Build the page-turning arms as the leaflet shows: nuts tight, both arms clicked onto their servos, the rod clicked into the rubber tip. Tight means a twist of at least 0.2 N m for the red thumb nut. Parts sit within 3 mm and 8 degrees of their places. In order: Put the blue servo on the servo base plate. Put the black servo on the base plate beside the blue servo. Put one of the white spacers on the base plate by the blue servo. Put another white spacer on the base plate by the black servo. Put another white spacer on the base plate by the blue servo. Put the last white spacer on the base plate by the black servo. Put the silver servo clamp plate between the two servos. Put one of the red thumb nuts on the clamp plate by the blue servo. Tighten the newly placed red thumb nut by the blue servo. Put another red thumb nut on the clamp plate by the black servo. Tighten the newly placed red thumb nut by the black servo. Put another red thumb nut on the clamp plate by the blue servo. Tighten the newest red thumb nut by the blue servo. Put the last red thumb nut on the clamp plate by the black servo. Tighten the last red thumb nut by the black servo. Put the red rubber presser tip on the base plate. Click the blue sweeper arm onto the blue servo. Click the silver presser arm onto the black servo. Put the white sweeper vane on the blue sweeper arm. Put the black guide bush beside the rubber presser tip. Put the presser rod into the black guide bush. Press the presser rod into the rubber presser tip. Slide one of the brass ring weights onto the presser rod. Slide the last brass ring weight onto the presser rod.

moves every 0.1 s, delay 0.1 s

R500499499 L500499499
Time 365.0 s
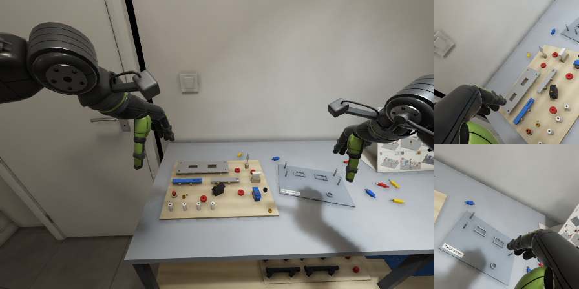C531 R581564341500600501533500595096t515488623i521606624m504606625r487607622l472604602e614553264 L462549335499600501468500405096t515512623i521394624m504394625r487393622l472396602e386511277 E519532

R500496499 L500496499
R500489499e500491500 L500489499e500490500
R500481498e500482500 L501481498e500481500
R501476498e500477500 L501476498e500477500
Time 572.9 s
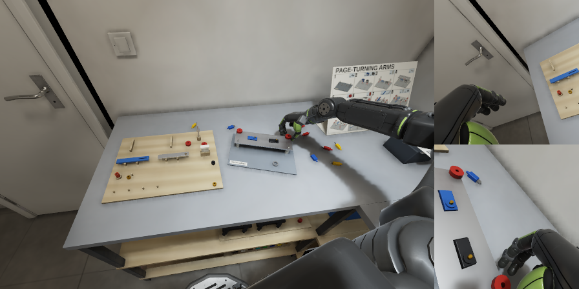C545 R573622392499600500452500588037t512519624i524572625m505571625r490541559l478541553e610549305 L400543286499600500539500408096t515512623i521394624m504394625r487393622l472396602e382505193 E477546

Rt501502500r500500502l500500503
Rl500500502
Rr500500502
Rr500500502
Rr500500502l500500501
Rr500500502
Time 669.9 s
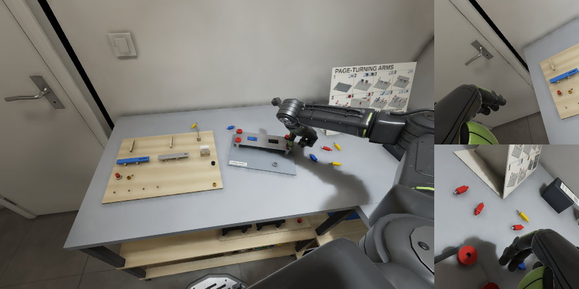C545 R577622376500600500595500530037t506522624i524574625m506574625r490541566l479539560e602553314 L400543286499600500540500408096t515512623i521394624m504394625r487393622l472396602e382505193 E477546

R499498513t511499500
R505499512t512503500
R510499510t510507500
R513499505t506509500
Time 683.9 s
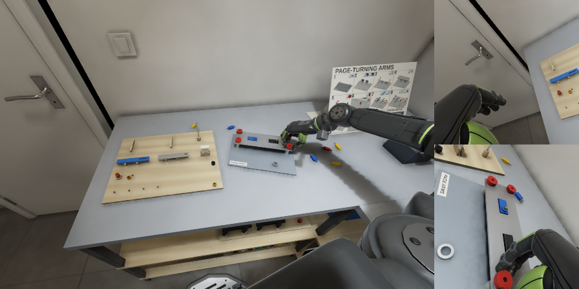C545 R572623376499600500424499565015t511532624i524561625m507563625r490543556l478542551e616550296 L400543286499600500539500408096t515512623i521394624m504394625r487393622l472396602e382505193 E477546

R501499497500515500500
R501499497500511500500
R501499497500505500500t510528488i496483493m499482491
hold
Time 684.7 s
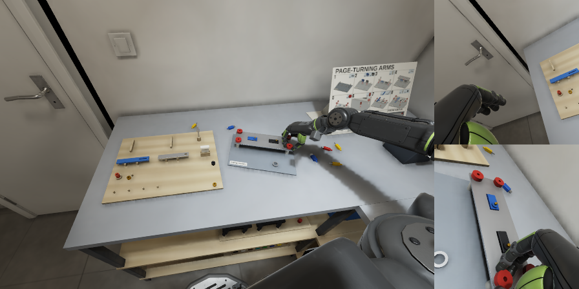C545 R572623376499600501439499579015t515533624i524562626m507564625r490543556l478542551e618549293 L400543286499600500540500408096t515512623i521394624m504394625r487393622l472396602e382505192 E477546

hold
hold
hold
R501499498499510499500
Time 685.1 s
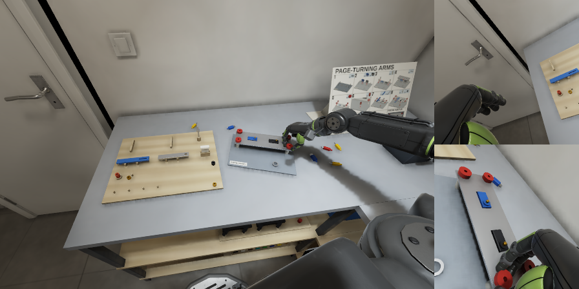C545 R572623376499600501448499585015t515533624i524562626m507564625r490543556l478542551e618549292 L400543286499600500539500408096t515512623i521394624m504394625r487393622l472396602e382505193 E477546

R501500499499517499500
R501500499500513500500
hold
hold
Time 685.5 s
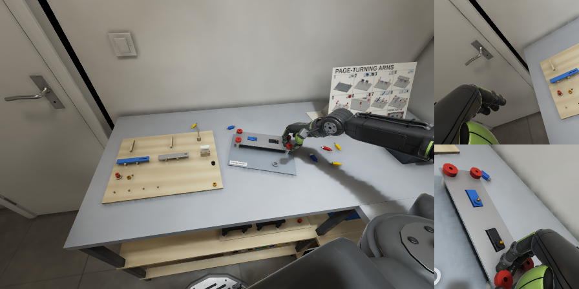C545 R572623376499600501461499592015t514532624i524561625m507564625r490543556l478542551e618549292 L400543286499600500540500408096t515512623i521394624m504394625r487393622l472396602e382505193 E477546

hold
R502499499t506515495i498491497m499490496
Rt500501500i500500501m500499500
Rt500498500i500502500m500502500
Rt501496500i500504500m500504500
Rt501489500i499511499m500509499r500499502l500499501
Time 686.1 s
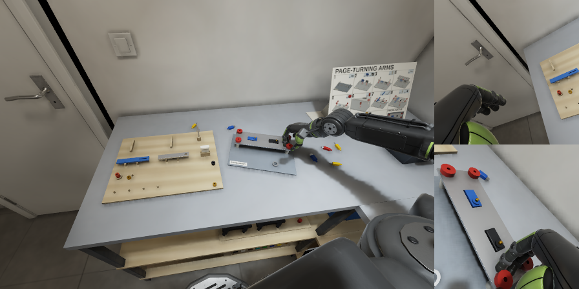C545 R572622376499600501462499592018t513531624i525563626m507566626r490543556l478542551e618549292 L400543286499600500539500408096t515512623i521394624m504394625r487393622l472396602e382505193 E477546

Rt501489500i499512499m500511499r500498504l500499503
Ri499511499m500507500r500499503l500499503
Rt501497500i499504500m500501500r500499506l501499506
R494493499i500499500m500497500l501499505
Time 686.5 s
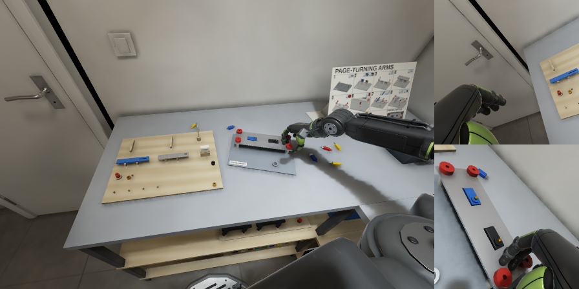C545 R572623376499600500462499593040t515520624i524575625m507577625r490541559l478541553e618549292 L400543286499600500539500408096t515512623i521394624m504394625r487393622l472396602e382505193 E477546

R486483497500498500500i500497500m500497500r500499505
R474481495500496500500t500503500i500499500m500499500r500500503l500499502
R460489492500495500500t501512499i499496500m500496499r500500501l500499500
R452496491500494500500t500503500i500499500m500498500r500500501l500500501
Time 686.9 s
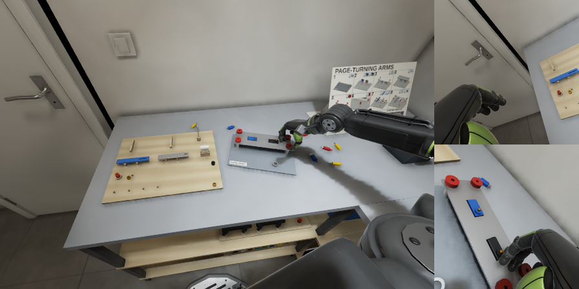C545 R567618375499600500460499592039t515520624i524574625m507574625r490540565l479539559e618549293 L400543286499600500539500408096t515512623i521394624m504394625r487393622l472396602e382505193 E477546

R451498490500493500500t501512497i499493499m499493498r500500499l500500499
R452498490500493500500t500498500i501500500m500500501r500500501l500500501
R452498490500493500500t500505500i500497500m500498500r500500499l500500499
R451498490500493500500t499495502i500501501m500501501r500500501l500500501
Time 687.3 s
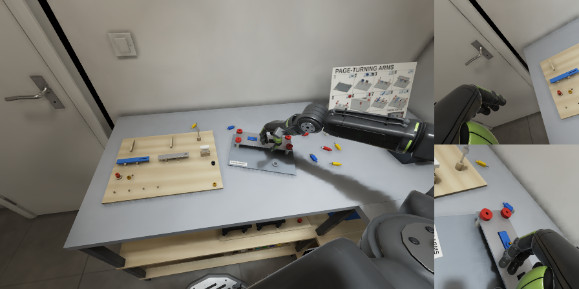C545 R546617371499600500451499587024t516530622i523570625m506569624r490540565l478539559e613551300 L400543286499600500540500408096t515512623i521394624m504394625r487393622l472396602e382505193 E477546

R449499490500493500500t500502500i500498500m500498500r500500499l501500499e478504528
R447498489500493500500t499495501m500500501r500500501l501500501
R446497489500493500500i500499500
R447499489500493500500t500497500l500500501
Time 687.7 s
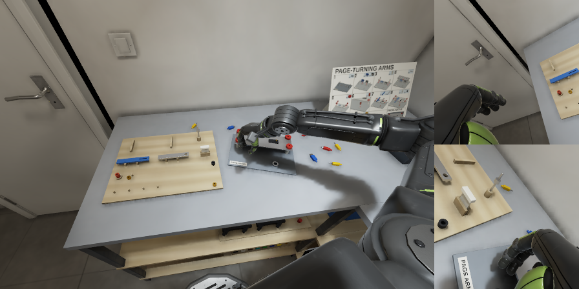C545 R524616367500600500442500582026t515528624i524569625m506569625r490540565l479539559e604554312 L400543286499600500540500408096t515512623i521394624m504394625r487393622l472396602e382505193 E477546

R448498489500493500500t500499500
R448498489500493501500t500503500m500498499
R448498489501493501500t500508499i500497500m500496499r500500498l500500498e462504524
R448498489501494500500t500503500i500498500m500497499r500500499l500500499
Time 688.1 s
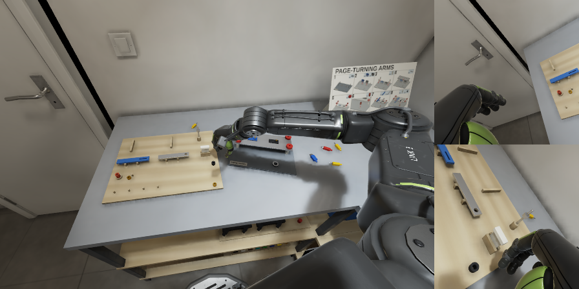C545 R498616361499600500433500574027t515526624i523569625m506569625r490540566l479539560e586558326 L400543286499600500540500408096t515512623i521394624m504394625r487393622l472396602e382505193 E477546

R447497489500493500500t501509498i500495499m500494499r500500498l500500498
R448497489500493500500t500497500i500499500m500500501r500500501l500500501
R450498489501493501500t500496501
R452498490501493501500m500503501e456501511
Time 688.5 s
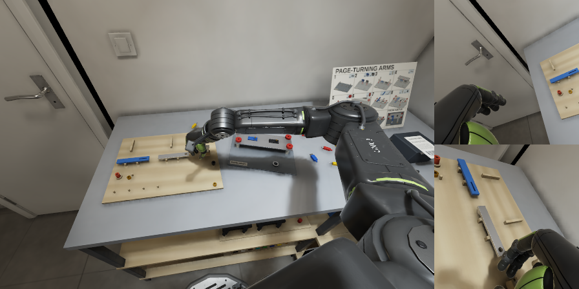C545 R477615357500600500426500567017t516533623i523565625m506564625r490540565l479539558e571559332 L400543286499600500540500408096t515512623i521394624m504394625r487393622l472396602e383505193 E477546

R453498490500494500500i500501500
R454498490500494500500
R454498490500493501500
R453498490501493501500
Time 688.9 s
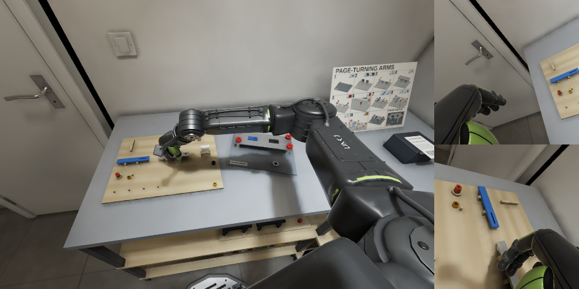C545 R456615353500600500420500560025t515527625i523567625m506567626r490540566l478539559e552560336 L400543286499600500540500408096t515512623i521394624m504394625r487393622l472396602e383505192 E477546

R452498490501493501500e453500497
R463498492500495500500e463498496
R483498496e483500497
Re497501499
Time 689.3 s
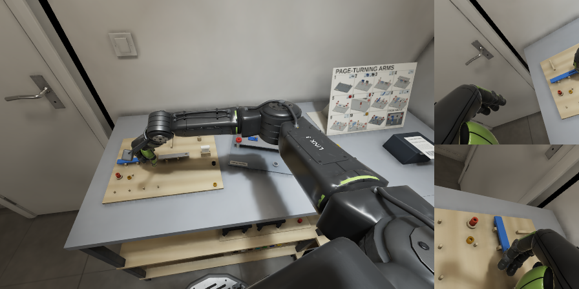C545 R437615349500600500414500552025t515527625i523567625m506567626r490540566l478539559e534560335 L400543286499600500540500408096t515512623i521394624m504394625r487393622l472396602e383505192 E477546

hold
hold
R501499499
B500501500
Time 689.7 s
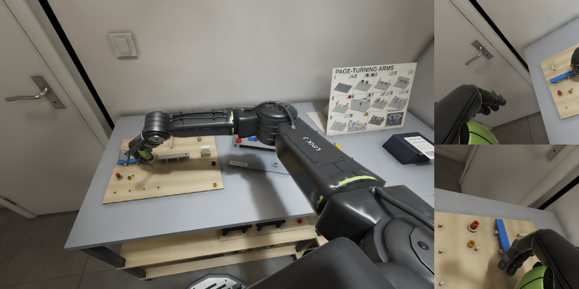C545 R436615349500600500414500552025t515527625i523567625m506567626r490540566l478539559e533561334 L400544286499600500539500408096t515512623i521394624m504394625r487393622l472396602e383505192 E477546

B503508500
B507520499
B511533498
B514542498
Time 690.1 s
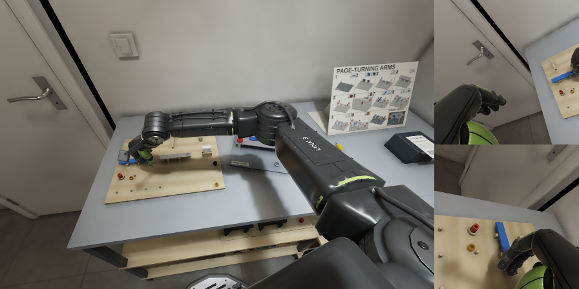C545 R435615349499600500414499552025t515527625i523567625m506567626r490540566l478539559e531561334 L400543286499600500540501408096t515512623i521394624m504394625r487393622l472396602e380505192 E477546

B515546498
B515544498
B513537498
B509526499
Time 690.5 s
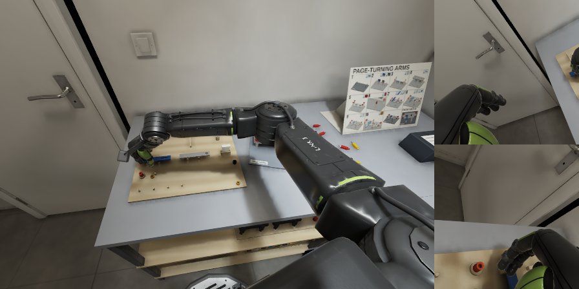C545 R436616349500600500414500552025t515527625i523567625m506567626r490540566l478539559e534561335 L400544286500600500540500408096t515512623i521394624m504394625r487393622l472396602e384505193 E477546

B504512499
hold
hold
hold
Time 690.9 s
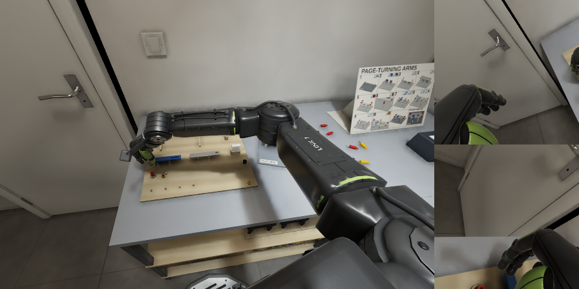C545 R437615349500600500414500552025t515527625i523567625m506567626r490540566l478539559e536561335 L402544286499600500539500408096t515512623i521394624m504394625r487393622l472396602e385504193 E477546

hold
hold
hold
hold
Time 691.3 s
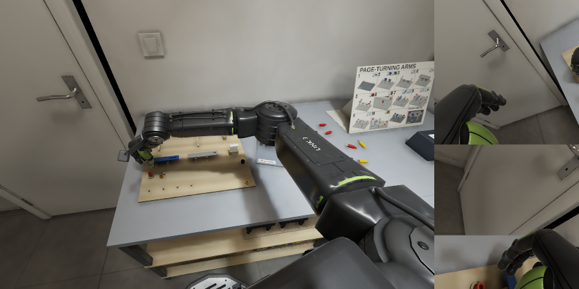C545 R435615349500600500414500552025t515527625i523567625m506567626r490540566l478539559e533561334 L400544286499600500540500408096t515512623i521394624m504394625r487393622l472396602e383506192 E477546

hold
hold
R501513495500499500500
R501525492
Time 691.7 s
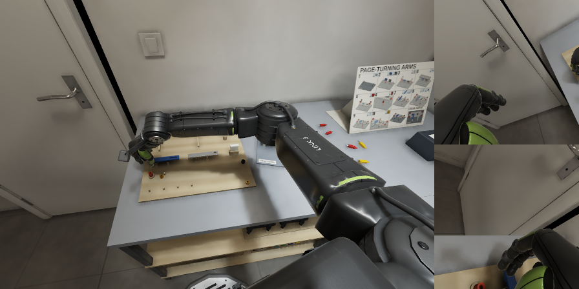C545 R436615349500600500414500552025t515527625i523567625m506567626r490540566l478539559e533561335 L400544286499600500539500408096t515512623i521394624m504394625r487393622l472396602e383505193 E477546

R502519494500499501500
hold
hold
R501498499
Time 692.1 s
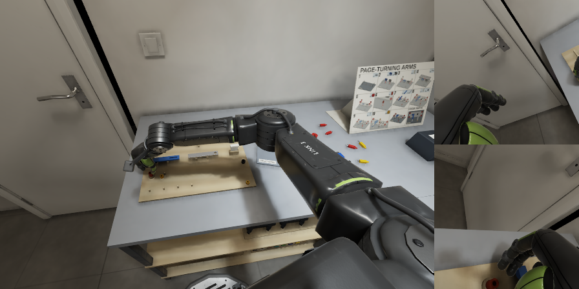C545 R436623347499600500414499550025t515527625i523567625m506567626r490540566l478539559e534565334 L400544286499600500540500408096t515512623i521394624m504394625r487393622l472396602e383505192 E477546

R501500499
R500507500500499500500
R500514500
R501514500
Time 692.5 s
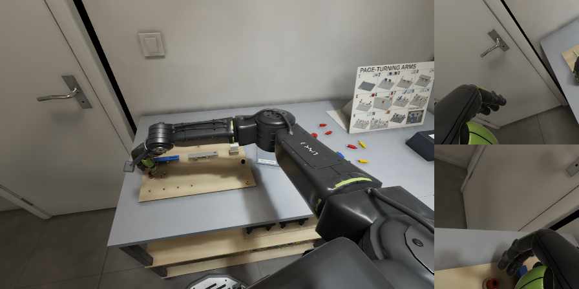C545 R436624347499600500413499550025t515527625i523567625m506567626r490540566l478539559e533566334 L400544286499600500539500408096t515512623i521394624m504394625r487393622l472396602e383505193 E477546

R502511499
hold
R501501499
R501499500
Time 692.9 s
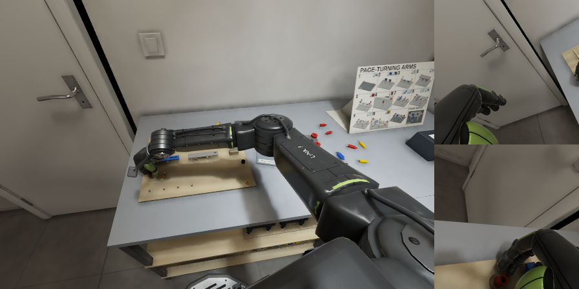C545 R436629347499600500413499550025t515527625i523567625m506567626r490540566l478539559e533569333 L400544286499600500540500408096t515512623i521394624m504394625r487393622l472396602e383505192 E477546

Rt500506500i500496501m500494500
hold
Rt500506500i500495500m500494500
Rt500505500i500493500m500494500
Rt500505500i500493500m500494500
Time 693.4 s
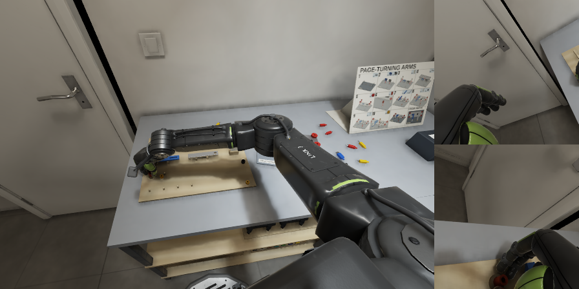C545 R436629347499600500413499550015t515532625i524563626m506561626r490540566l478539559e533569333 L400544286499600500539500408096t515512623i521394624m504394625r487393622l472396602e383505193 E477546

Rt500505500i500493500m500494500
Rt500501499i500496499m500494499
Rt500505498i500496498m500498498
Rt501510497i499496498m500497498r500500497l501501498
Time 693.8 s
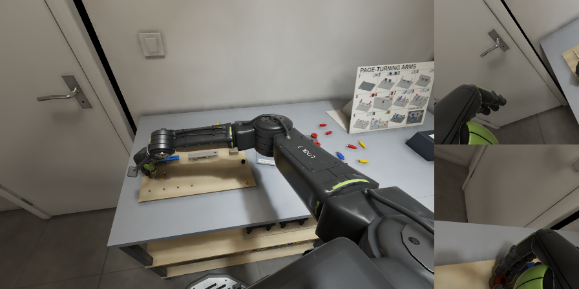C545 R436629347499600500413499550007t515534625i524557626m506556626r490540566l478539559e533569333 L400544286499600500540500408096t515512623i521394624m504394625r487393622l472396602e383505193 E477546

Rm500499499
Rm500498499r500500497l501500497
Rt500508498i499495499r500500497l500500498
Rt500507498m499496498r500500497l500500498
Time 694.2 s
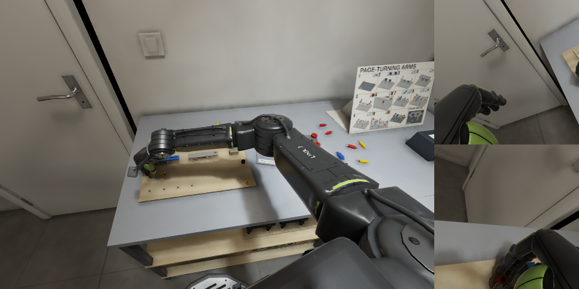C545 R436629347499600500413499550005t516536624i524557626m507556626r490540563l479540557e533569333 L400544286499600500540500408096t515512623i521394624m504394625r487393622l472396602e383505193 E477546

hold
Ri499495498r500500497l500501498
R501498499
R501495499
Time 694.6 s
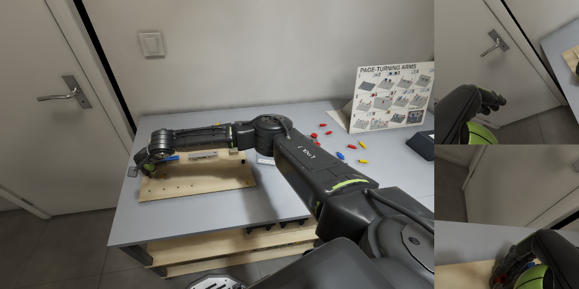C545 R436629347499600500413499550005t515536625i524557626m506556625r490540560l479540555e533569333 L400544286499600500540500408096t515512623i521394624m504394625r487393622l472396602e383505193 E477546

R504488500500499501500m500497499r500501499l500501498
R510478501
R522477502500498500500e521484507
R538487504500496500500r499501499
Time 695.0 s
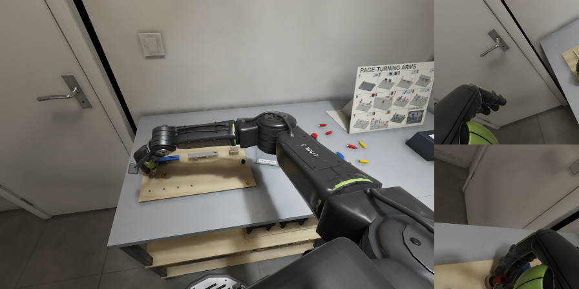C545 R437624347499600500413499549005t515536625i524557626m506556625r490541558l478541552e536567334 L400544286499600500540500408096t515512623i521394624m504394625r487393622l472396602e383505192 E477546

R548496505500494500500
R551499505499494500500
R549500505499494500500
R548500505500494499500e543492494
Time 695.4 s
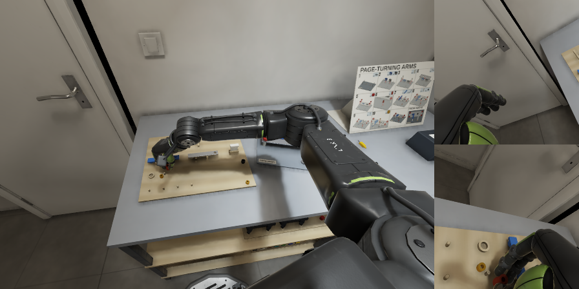C545 R456621349498600500409499542005t515536625i524557626m506556625r490542557l478542552e554563335 L400543286499600500539500408096t515512623i521394624m504394625r487393622l472396602e383505192 E477546

R548499504500494499500
R549498505500494500500
R551499505499494500500
R551499505499494500500
